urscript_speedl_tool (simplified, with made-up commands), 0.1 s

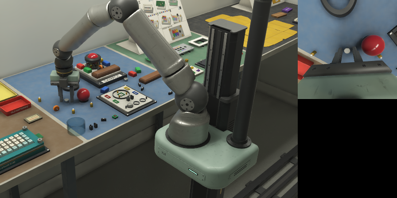R -317 867 1479, 0 100 -1, 100 0 0, 33. Base. Camera 883, 2 50 87, 100 -3 0

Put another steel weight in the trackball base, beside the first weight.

speedl(in_tool([0.000, 0.000, 0.000, 0.00, 0.00, 0.00]), a=5)
rq_move(223)
set_base([0.000, 0.000, 0.00])
